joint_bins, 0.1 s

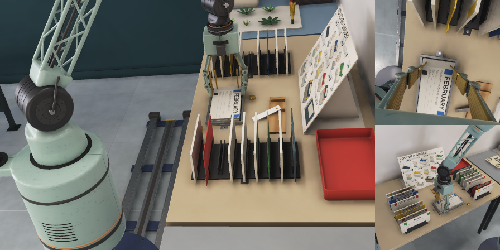R joints 51 33 122 0 25 -52, 432 -494 36, 0 0 -100, 2 -100 0, 104. Torso joints 12. Camera -1107 -678 942, 81 19 -56, 13 -98 -13

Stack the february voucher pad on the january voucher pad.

128 126 127 127 130 129 134 128
